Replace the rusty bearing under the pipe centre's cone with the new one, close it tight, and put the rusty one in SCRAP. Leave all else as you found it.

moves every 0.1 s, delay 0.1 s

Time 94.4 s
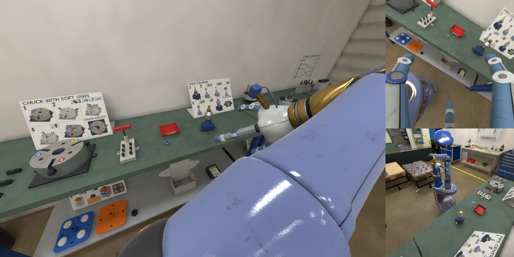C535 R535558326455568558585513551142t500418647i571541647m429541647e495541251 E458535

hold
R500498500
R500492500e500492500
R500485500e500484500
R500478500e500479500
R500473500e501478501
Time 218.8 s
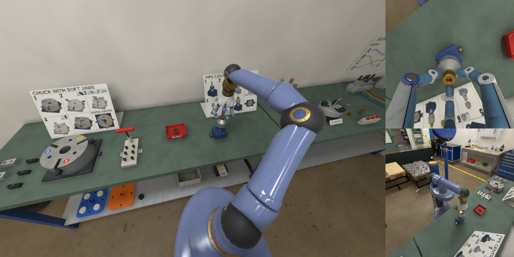C547 R544625388500600500412500548033t500475646i522513647m479512647e576562313 E495547

R500501500499444499500
R500500500500443499500e510514506
R500500499500443500500
R500500500500443500500
R499500500500445499500e507514506
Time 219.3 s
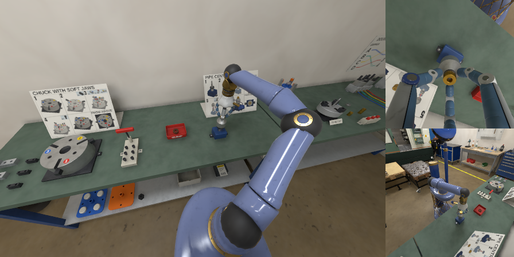C547 R544625388500600500409500458033t500475646i522513647m479512647e581570316 E495547

R499500500500444499500
R500501500499443500500
R500500500499444500500e505514506
R500500500500455499500
R500500500500478499500
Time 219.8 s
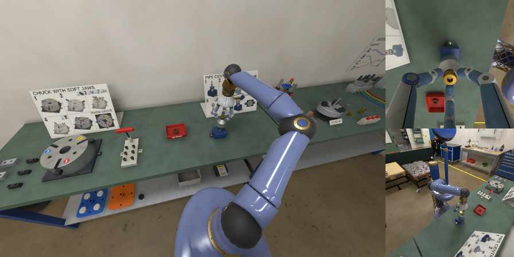C547 R544625388500600500485500401033t500475646i522513647m479512647e583577319 E495547

R500500499500494500500
R500500500
hold
Rt500504500i495497500m504498500
hold
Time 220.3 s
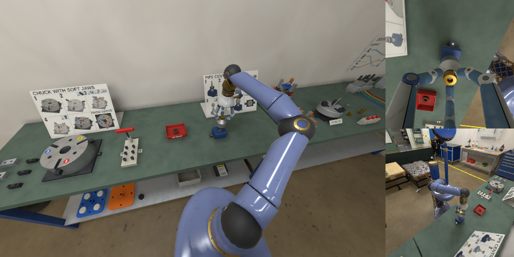C547 R544625388500600500490500401032t500476646i521512647m479512647e584577319 E495547

Rt500504500i495497500m504497500
Rt500504500i495497499m504497500
Rt500504500i499499499m504497500
Rt500499500m505498500
Rt500504498i492495497m506497497
Rt500508496i487492494m510494494
R500500500500513500500t500510496i485492493m511494493
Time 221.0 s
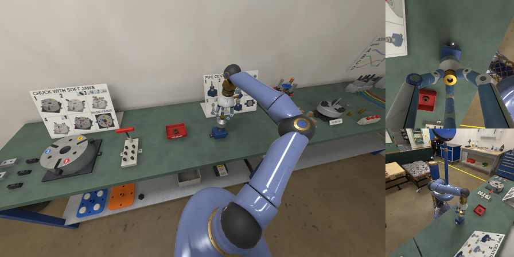C547 R544625388500600500490500401022t500480646i518510647m484509647e584577319 E495547

R500499500500535500500i487492493e497493497
R500499500500550500500t500508497
R500499500501556500500t500509496i486492493m510493494e495488495
R500499500501557500500t500510495i484492492m512492493
R500499500500557501500t500512494i483491491m514492492
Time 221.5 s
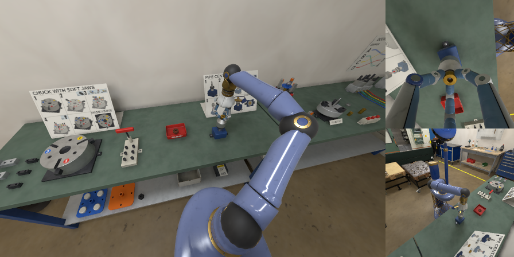C547 R544625388500600500425501433021t500481646i517509647m485509646e581571317 E495547

R500499500500557501500i482490491m514491492e493487495
R500499500500557501500
R500499500500557500500
R500499499500556500500e491487495
R500499499501557500500
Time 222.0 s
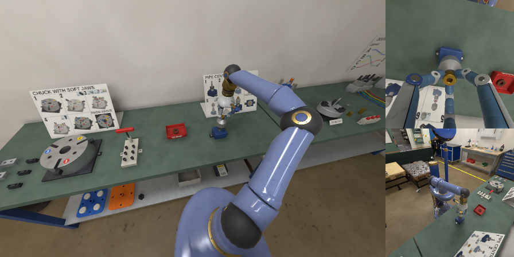C547 R544626388500600499405500531021t500481646i516509647m485508646e576564314 E495547

R500499500501557500500
R500499500501557500500e489488495
R499499500501557501500
R499499499500556501500i484490491m516493492
R499498499500556501500e488489496
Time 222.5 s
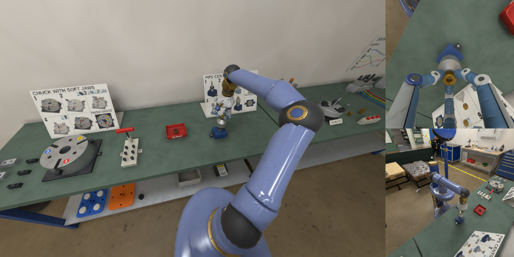C547 R544626388500600500480500598021t500481646i516509647m484508646e570557311 E495547

R499498500501556500500
R499499500501556500500
R499498500500556500500e488492497
R499498500500556501500
R499499500501557501500
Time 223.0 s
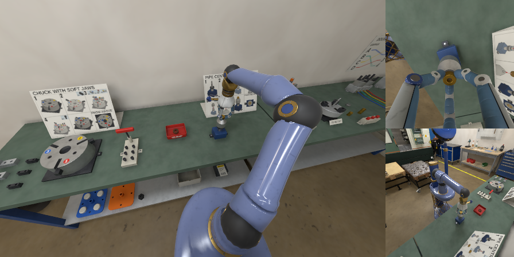C547 R544626388500600499574500567021t500481646i516509647m484508646e563553310 E495547

R499498500501556500500e487493497
R499498501500556500500
R499498501500557500500
R499498501501557500500e488494498
R499498501501556500500
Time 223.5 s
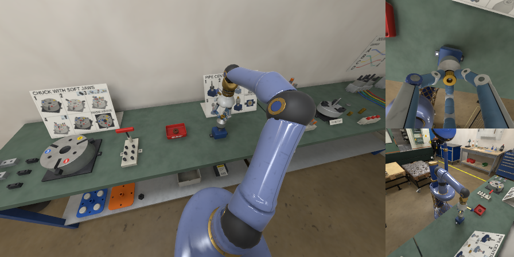C547 R544626388500600499595500470021t500481646i516510647m484509646e556549309 E495547

R499498501501544500500i484488490m516491491
R499498501501522500500
hold
R500498501500500500500
hold
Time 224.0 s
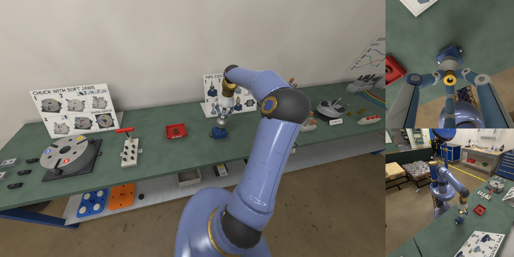C547 R544626388500600500568500427021t500482646i516510647m485509646e554548308 E495547

hold
Rt500506498i491494496m508495496
Rt500501500i499500500m501500500
Rt500499500i501500500m499500500
Rt500498500i501500500m499501500
Rt500497499i502500499m499500499
Rt500497500i502501499m499501499
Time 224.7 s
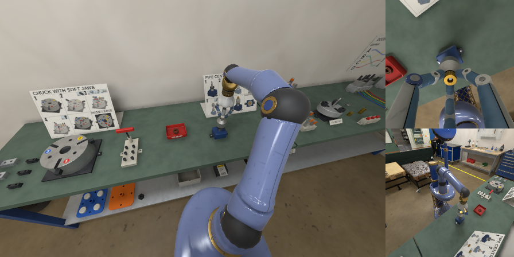C547 R544626388500600500568500427025t500480646i518511648m482511647e554548309 E495547

Ri503502499m497501499
Rt500499500
Rt500499500i503501500m497501500
Rt500498500
R500500500500487500500t500498501i501500500
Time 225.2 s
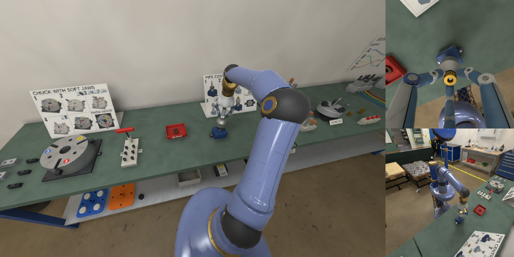C547 R544626388500600500569500427032t500477646i521513647m479512646e554548309 E495547

R500500500500465500500e509503501
R500500499500450500500
R500500500500444500500
R500500500500444499500e513506502
R500500500499444499500
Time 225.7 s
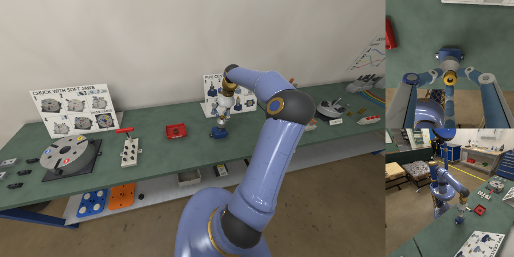C547 R543626388500600500600500503034t500475647i522513647m478512646e559550309 E495547

R501500500499443499500
R500500500500443500500e515508503
R499500500500443500500
R500501500499444500500
R500501500499443499500e514511504
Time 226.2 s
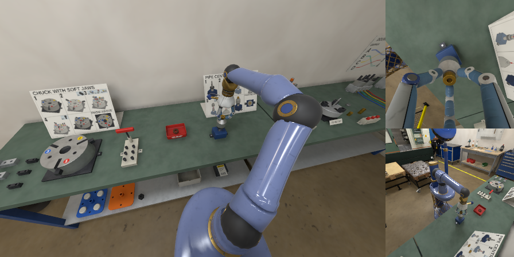C547 R543626388500600500556500583034t500475647i522513647m478512646e566554310 E495547

R500500500500443500500
R500500499500444500500
R500500500499445499500e513512505
R500500500499444499500
R500501500499443500500
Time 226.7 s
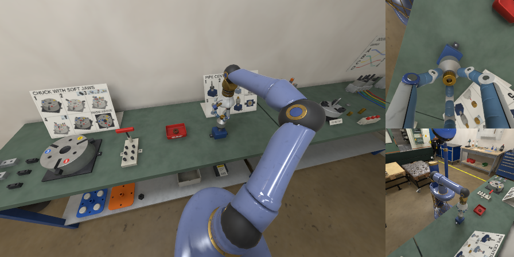C547 R544626388500600500457500590034t500475647i522513647m478512646e573560312 E495547

R500501500500443500500e512514505
R500500500500443499500
R500500500500444499500e511515506
R499500500500444499500
R500501500499444500500
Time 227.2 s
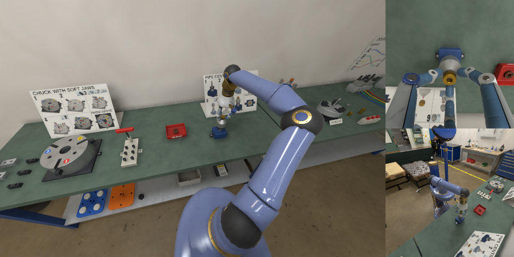C547 R544626388500600500400500508034t500475647i522513647m478512646e579568315 E495547

R500500500499444500500e507514506
R500500500500443500500
R500500500500444499500e507514505
R500500499500443499500
R500500500500443500500
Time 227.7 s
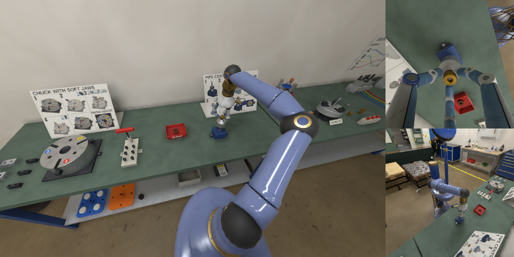C547 R543626388500600500443500418034t500475647i522513647m478512646e583575318 E495547

R500500500500456500500e504511504
R500500500500478500500
R499501500500494500500
R500500500
hold
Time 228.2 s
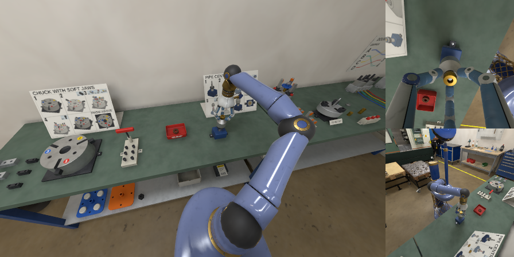C547 R544626388500600500490500400034t500475647i522513647m478512646e584578319 E495547

Rt500505500i495497500m504498500
hold
Rt500505500m504498500
Rt500505500i495497500m504498500
Rt500503500i499500500m504498500
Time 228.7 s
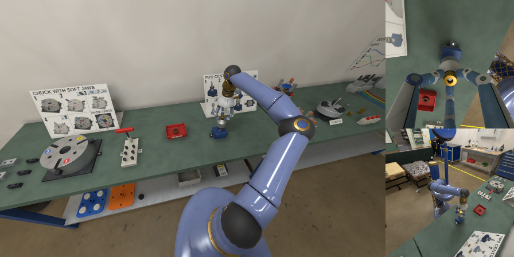C547 R544626388500600500490500401024t500480647i518510647m482510647e584577319 E495547

Rt500500499m504498500
Rt500507497i491495496m506496497
Rt500516492i480488488m517490489
Rt500520490i475485484m522487485
Ri476486485m521488486
R500499500500512500500t500518491m520488487
R500499500500532500500
R500499499500546500500e496490496
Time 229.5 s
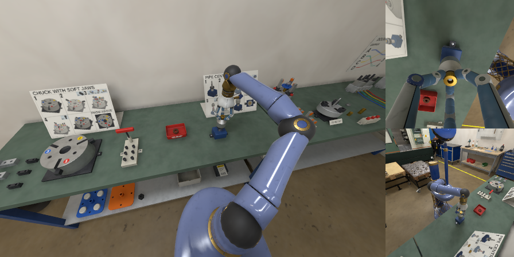C547 R544626388500600500477500403020t500483646i517510647m485509646e583576318 E495547

R500499499500551500500t500519490i476485484m521487486
R500499499500552500500t500522488i473483481m524486483
R499499500500552501500t500524487i471482479m527485481e494488496
R499499500500551501500t500525485i469482477m528484479
R499499499501552500500e494489495
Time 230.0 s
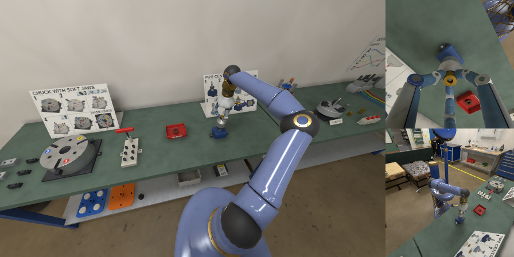C547 R544626388500600500408500461020t500482646i516509646m485509646e580569316 E495547

R499498499501553500500t500525486
R499498499500552501500
R499498500500552501500e491488496
R499498500500551501500i470481478
R499498500501551500500
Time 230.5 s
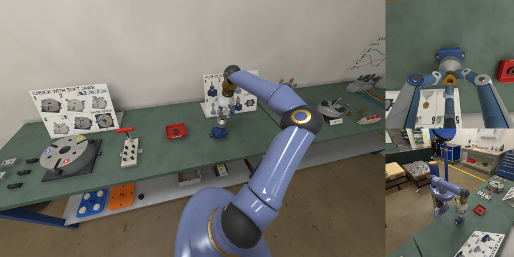C547 R544626388500600500415500553019t500482646i516510646m485508646e576563313 E495547

R499498500501552500500e490488495
R499498500501552501500
R499498500501552501500
R498498500500552500500e488490497
R498498501500552500500
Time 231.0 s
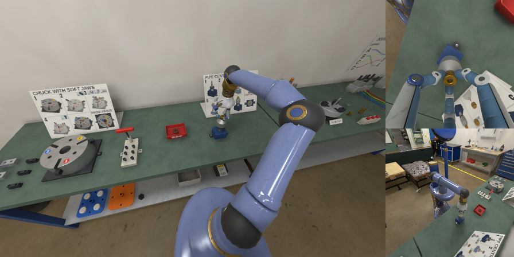C547 R544627388500600500494500600019t500482646i516509646m485508646e570557311 E495547

R499498501501551501500
R499498500501552500500e489491496
R499498501501543500500i471480478m529485479
R499498501501526500500
R499498501501514500500
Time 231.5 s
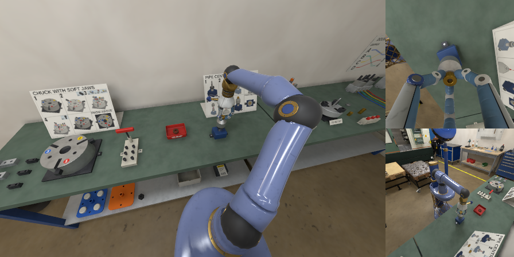C547 R544627388500600500572500570020t500482646i516509646m485509646e565553310 E495547

R499498501500509500500
R499498501500509500500
R499498501501509500500i469483478m527481480
R499498501501509500500
R499498501500509500500
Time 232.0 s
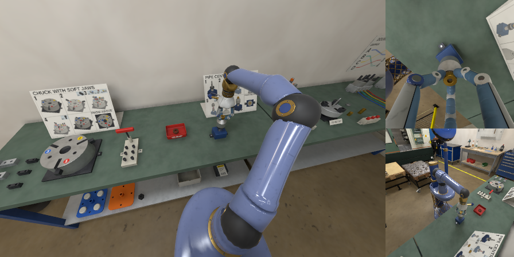C547 R544627388500600500584500555020t500483646i518506646m487511646e563552310 E495547

R499498501500509500500i468485477m525479479
R499498501500509500500
R499498501501509500500i467486478m525478479
R499498501501509500500
R499498501500509500500
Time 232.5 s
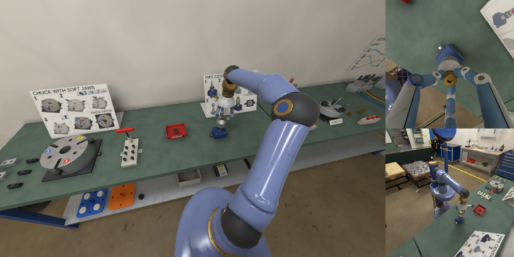C547 R544627388500600500592500540020t500483646i518506646m487511646e562551309 E495547

R499498502500509500500i467488478m524477479
R499498502500509500500
R499498501501510500500
R500498501501510500500t501524486i466489478m524476479e500500500
R500498501500509500500
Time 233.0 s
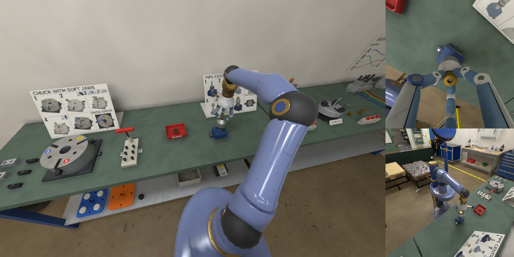C547 R544627388500600500598500522019t500483646i518506646m487512646e561551309 E495547

R500498502500509500500t501524486i465490477m523475478
R499498501500510500500
R500498501500510500500
R500498501500510500500t501524486i465491477m523473478
R500498501501510500500
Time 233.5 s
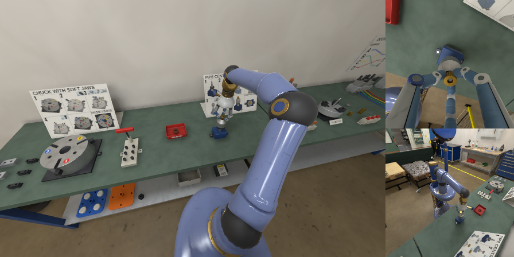C547 R544627388500600499600501507019t500483646i518506646m486511646e560551309 E495547

R500498501501510500500t501524486i464492477
R500498501500507499500
R500498501500504499500t501524486i463494477m522472478
hold
Rt501524486i464496477m522471477
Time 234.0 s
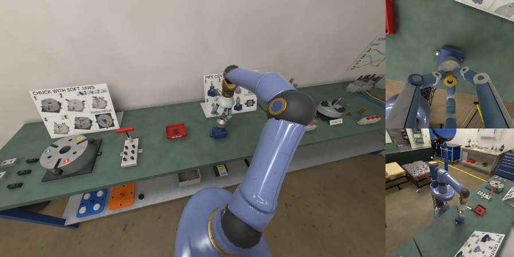C547 R544627388500600500600500495019t500483646i517505646m486512646e559550309 E495547

R500498500
R500498500500503500500
R500498500500506500500t501524486i464497478m523470477
R500498499500508500500t501524486
R500498499501509500500t501524486i464498478m522469476
R500498499501508500500t501524486i464499478
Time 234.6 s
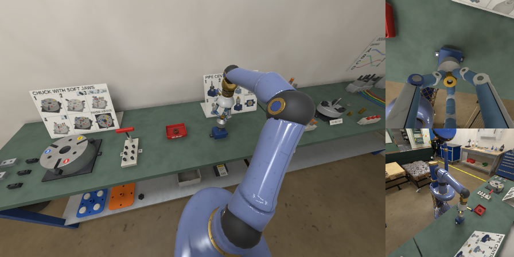C547 R543627388500600499599500488019t500484646i516505646m485512646e558550309 E495547

Rt501523486m522468476
Rt501523486i463500478
Rt501523487i463501478m522467476
Rt501523487
Rt501512494i479497490m516484489
Rt500500499i500499500m501500500
Rt500499500i501501500m499500500
Rt500499500m498500500
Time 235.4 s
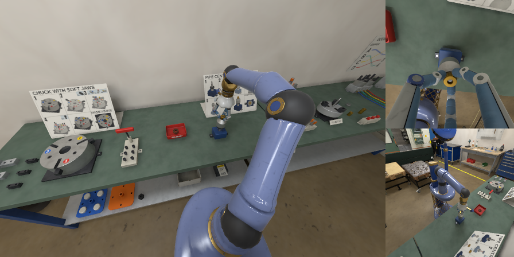C547 R543626388500600500599500483022t500482646i518504647m485514646e558550309 E495547

Rt500499500i500502500m498500500
Rt500498500i501502500m498500500
Rt500491500i507508500m492503500
Rt500485500i513513499m487505500
Rt500482500i515513500m484507500
